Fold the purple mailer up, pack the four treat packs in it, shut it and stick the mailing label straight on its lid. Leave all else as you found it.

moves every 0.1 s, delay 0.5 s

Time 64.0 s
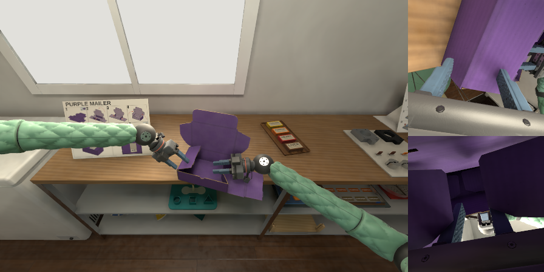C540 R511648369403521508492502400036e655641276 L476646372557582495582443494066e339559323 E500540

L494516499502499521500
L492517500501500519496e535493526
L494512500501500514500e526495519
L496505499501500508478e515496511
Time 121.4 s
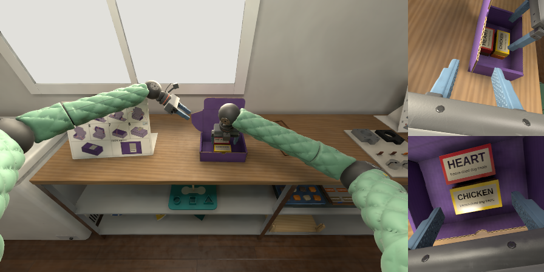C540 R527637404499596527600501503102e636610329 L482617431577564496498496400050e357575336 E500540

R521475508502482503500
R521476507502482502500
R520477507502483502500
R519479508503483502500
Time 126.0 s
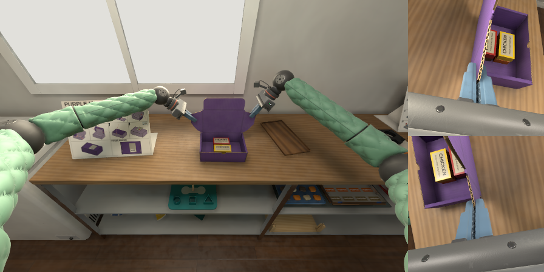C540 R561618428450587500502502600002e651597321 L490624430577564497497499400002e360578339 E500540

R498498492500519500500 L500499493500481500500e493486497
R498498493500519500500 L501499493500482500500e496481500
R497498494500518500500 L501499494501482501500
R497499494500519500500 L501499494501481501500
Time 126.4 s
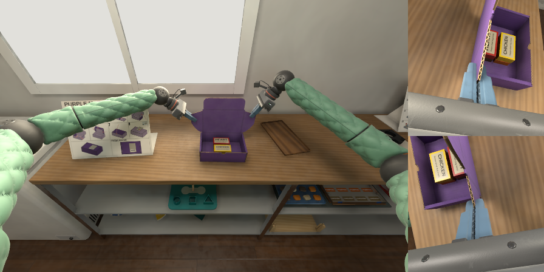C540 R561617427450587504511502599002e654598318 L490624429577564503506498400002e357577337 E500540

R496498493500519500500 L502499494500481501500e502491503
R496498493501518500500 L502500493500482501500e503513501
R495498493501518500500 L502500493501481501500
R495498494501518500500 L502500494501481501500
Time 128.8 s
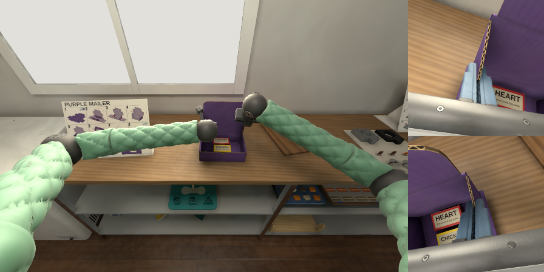C540 R551619415507578562599502487002e649610316 L499626418494552585600498508002e379597345 E500540

R500511488515497498500 L497509492515502502500e499512494
R499507491510498499500 L497506494510501501500
hold
hold
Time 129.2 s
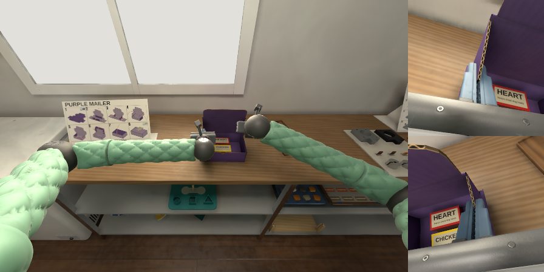C540 R551623410504561579600502493002e656615305 L499629414499529596600498502002e376602342 E500540

hold
R499499499500500500512
L499499500
hold
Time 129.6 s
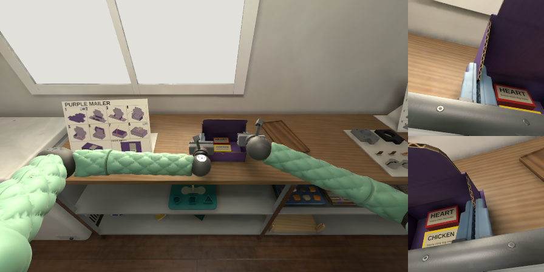C540 R551628406502542591600500497002e660619296 L498633411503508600600500497002e374606339 E500540

hold
R499496493
R499491482
R499487475e506495495
R499486474e507494496
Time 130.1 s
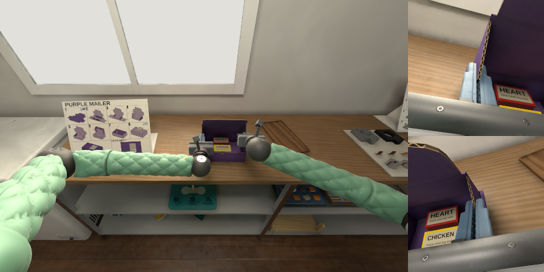C540 R551628406502542591600500497012e660619296 L498633411503508600600500497002e374606339 E500540

R497487475498497497500
R495490478493493492500
R495490480490490489500
R495491481489489488500
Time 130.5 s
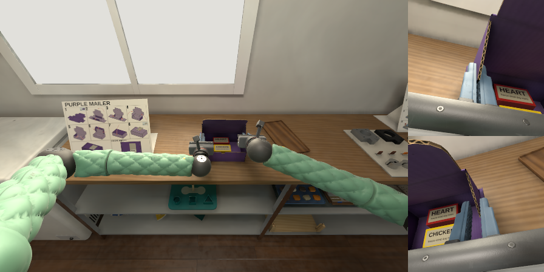C540 R551627402502543590600500497014e661619295 L498633411503508600600500498002e374606339 E500540

R495491484489489489540
R496490488489490489540
R496488493488489490540
R496486498486489493540
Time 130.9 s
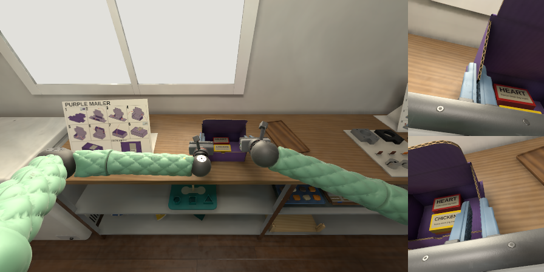C540 R551622392500546589600495502014e664614294 L498633412503508600600500497002e374606339 E500540

R496485502485489495540
R496484505485489495533e495479520
R497484508485489495500
R497483508485489495500
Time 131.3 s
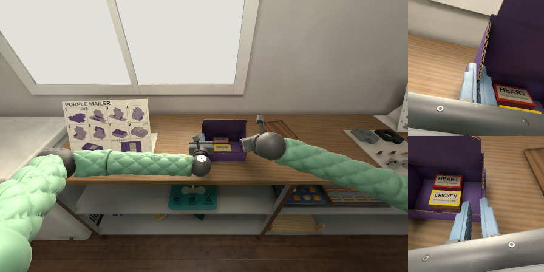C540 R549618385496561579596480521022e667606298 L498633412503509600600500497002e374606339 E500540

R497483508484489495500
R497483507484489495500
R497483507485490495500
R498483507486490495500
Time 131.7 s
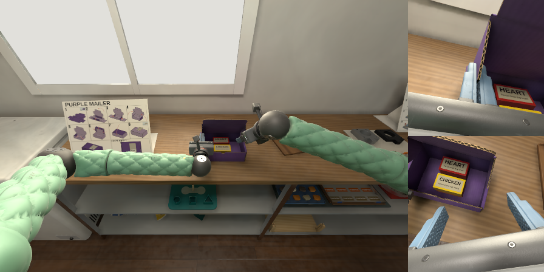C540 R548612386490579561587478543091e666594306 L498633412502508600600500498002e374606339 E500540

R497483508485489495500
R497485508485489495500
R496487509486489495500
R494489511487488495500e481479525
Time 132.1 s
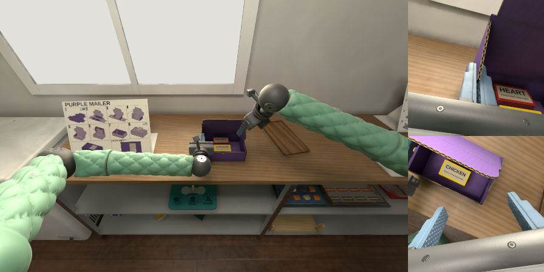C540 R547606390488590541578484560091e662589313 L498633411502508600600500498002e374606339 E500540

R493491513489486497500e484474522
R492492515492484498500e483474521
R490496516494483499500e480479521
R488498518494482499500e478485521
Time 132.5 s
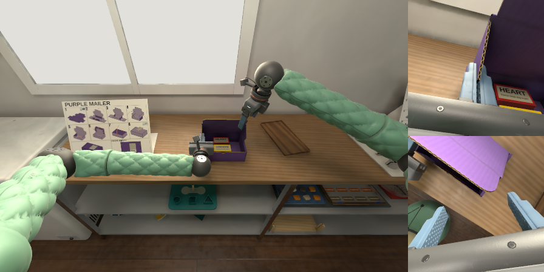C540 R546600393489598518566494574091e655584323 L498633411502508600600500498002e374606339 E500540

R488500518494483500500e477482521
R487500519494482500500e474482522
R487500518494482499500e475479520
R487502517494482499500e472479521
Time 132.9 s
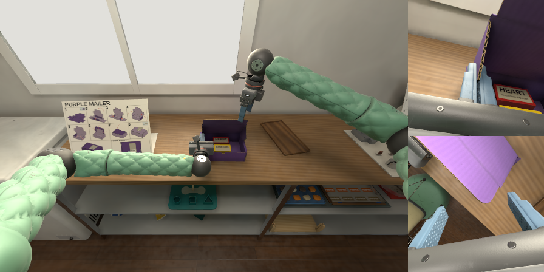C540 R544596399493600499549505587091e649573332 L498633411503508600600500497002e374606339 E500540

R482509514495486500500e471483520
R472520510497492500500e468496520
R474521505e473505516
R487510501e484508509
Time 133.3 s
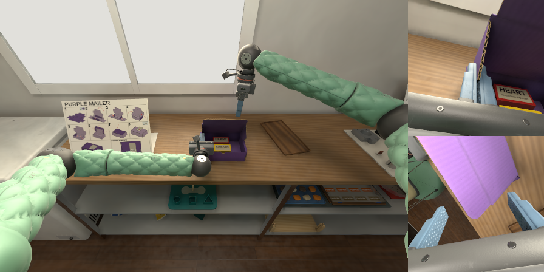C540 R539596408495599487524513596091e641565340 L498633411502508600600500498002e374606338 E500540

R497500499501500500500e494505503
hold
L500499499500500500500
R500501495
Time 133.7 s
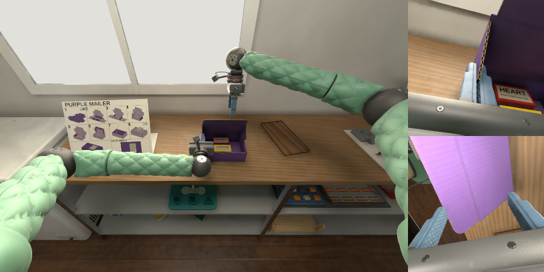C540 R531602415499598479503521598091e630557348 L498633411503508600600500497002e374606338 E500540

R500508486500499501500
R500515481499499501500
R500520483496500500500
R500525486493500500500
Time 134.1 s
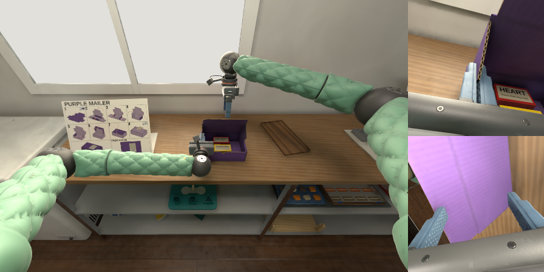C540 R528604415500598479503521598091e628558349 L498633411502508600600500498002e374606338 E500540

R500527492492499500500
R500529497491499500500e486518506
R500528502492500500500e484515507
R500527507492500500500
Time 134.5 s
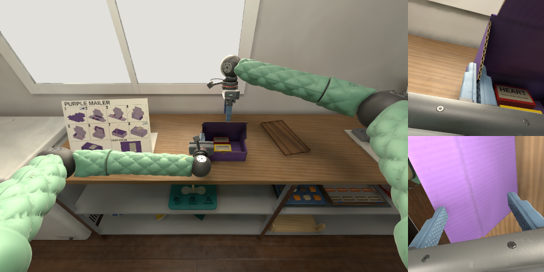C540 R528608411499598479502521598091e630560347 L498633411503508600600500497002e374606338 E500540

R500523512492500500500
R500518510494500500500 L500498498499500500512
R500513504497500500500
L501498498500501499500
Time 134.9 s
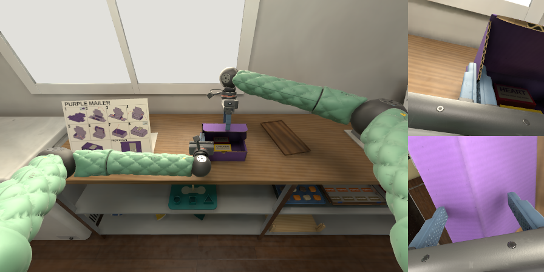C540 R528619407499594466501534594091e628567348 L498633411503508600600500497002e374606339 E500540

R500504498
L500498489
L499496473e498506496
L499496461e497507495
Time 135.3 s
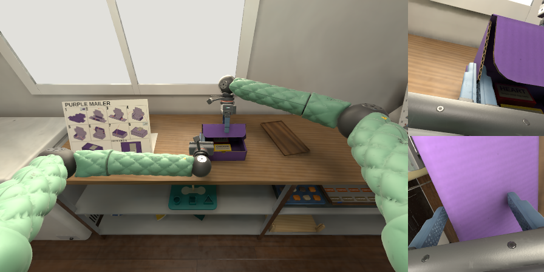C540 R528628412499590455501545590091e622572351 L498634411502509600600501498012e375606339 E500540

L499495457500499500500e498508495
R499505497502500500500 L487496466e488503490
R499509494508500500500 L466498481e469494481
R499512491513501500500 L451498492501500501500e455485475
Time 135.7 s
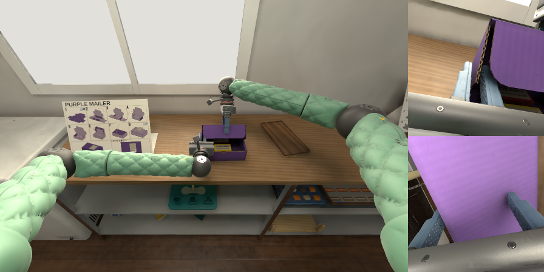C540 R528628412499590456501544590091e622572351 L498633408503509600600500497014e373607337 E500540

R499513490515501500500 L446498495501501504500e452481471
R499513491515500500500 L447497496501502507500e453476470
R500513492515500500500 L447497498502503510500e455472469
R500514492515500500500 L447497500502503512500e457471467
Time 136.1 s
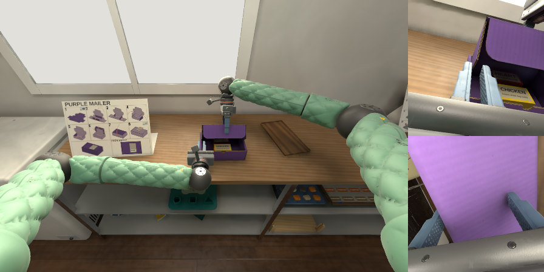C540 R528629412499591459501541591091e624572350 L494632392502509600600500498014e366608332 E500540

R501514493515500500500 L448498501502503512500e461472466
R501514493515500500500 L448497501502503513500e463472464
R501515493515500500500 L449498501502503514500e466474463
R501512493509500500518 L449498503502504514516e469473462
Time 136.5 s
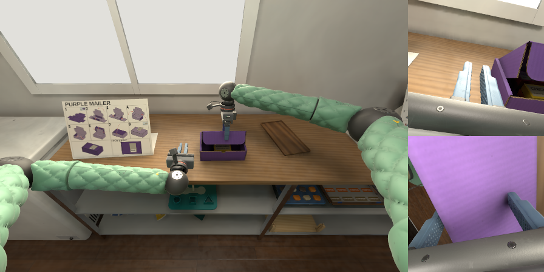C540 R528634409500598481502519598092e632573345 L471631391504508600600508496014e345597319 E500540

R501510493500500500500 L447500504502504515500e472474461
R500510493493500500500 L449501504502504515500
R501506493492500501500 L449500505502504516500
R501505492492500501500 L449500504502504516500
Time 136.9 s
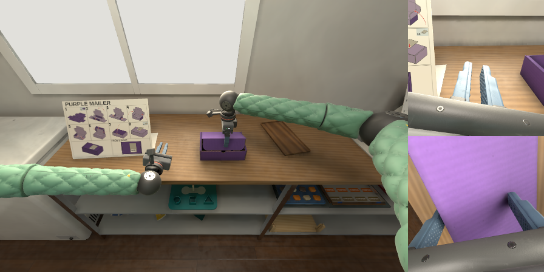C540 R528639407500600502502498600092e637573342 L451631391507506600597524492014e332587306 E500540

R501504494491500500500 L448499502503504515500e484482464
R501503496491500500500 L449498501503503514500e487483468
R501504498492500500500 L449497502502503513500e489486468
R501504498494500500500 L448497501502503513500e490488467
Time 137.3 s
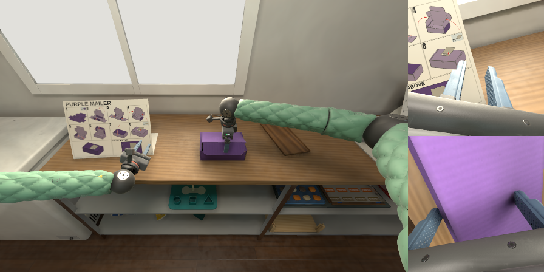C540 R528642405500600506502494600110e639575341 L425631394512504599587548487030e316574284 E500540

R501503498496500501500 L450496500502503512500e492489470
R501503498 L450496500502503511500
R501503498498500500500 L449496500502503511500
L449497499501503511500
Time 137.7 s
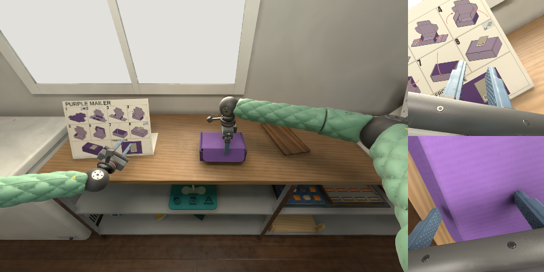C540 R528643403500600497502503600110e638576342 L405631395516504599575565485030e311568270 E500540

L449496500501503511500
L447496500502502511500
L448497501502502511500
L448497503502503511500
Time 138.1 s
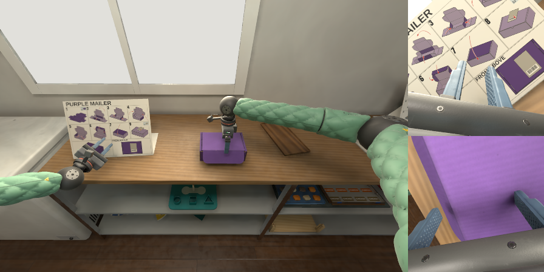C540 R528644403499600493502507600110e637577343 L382631396520504598561578484030e307563255 E500540

L448498505502503512500
L450500507502503512500
L452501510502503512500
L451504514502503514500
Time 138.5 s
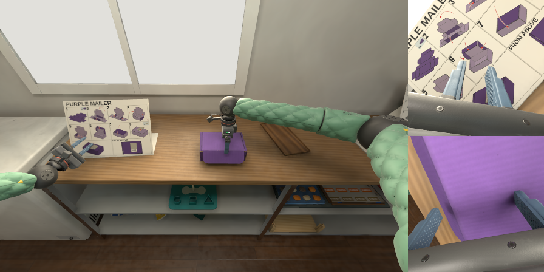C540 R528644403500600493502507600110e637577343 L356630397524506597544588484030e305559242 E500540

L453506519502504515500
L457508523502504515500
L459510526502503516500e504509542
L470508522502502513500e506507536
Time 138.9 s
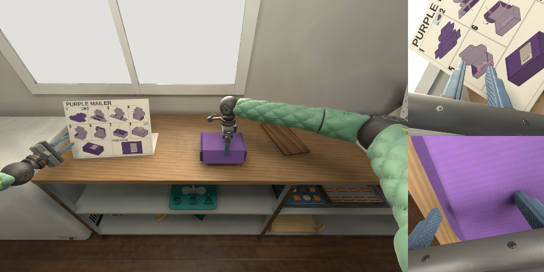C540 R529644403500600493502507600110e637577343 L336630399527507596530594485030e305558240 E500540

R501503498 L483501514
L497501502500500502500
hold
hold
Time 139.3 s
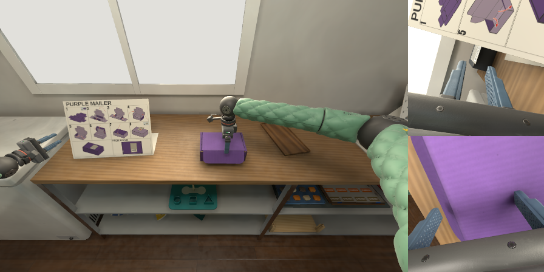C540 R529644403500600493502507600110e637577343 L315634408531510595508599487030e306561247 E500540

hold
L502498499
L503497499
hold
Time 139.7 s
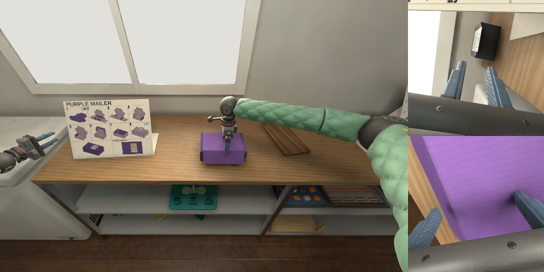C540 R529644403500600493502507600110e638577342 L307637413532512594496599488030e307562254 E500540

hold
hold
R501490498
R501477499498500500481
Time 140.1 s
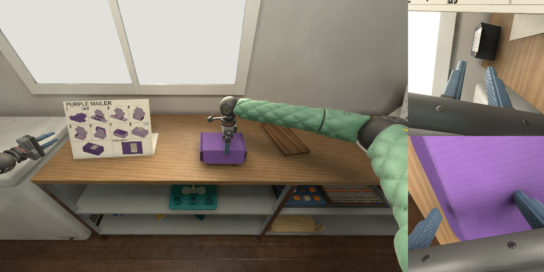C540 R529644403500600493502507600110e638577342 L307637413531512594496599488030e307562254 E500540

R501469500498500500500e494486507
R501468499497500500500
R501467499496500500500
R501467500495500500500
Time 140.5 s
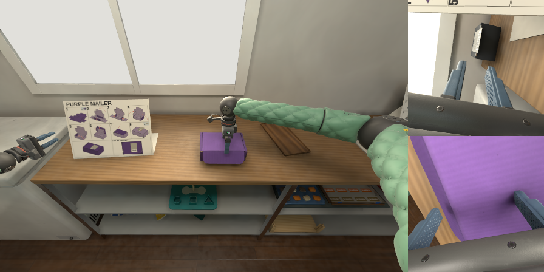C540 R529644403500600493502507600110e638577342 L307636413531512594496599488030e307562254 E500540

R501469501496500500500
R501471501496500500500
R501482500
R501493499
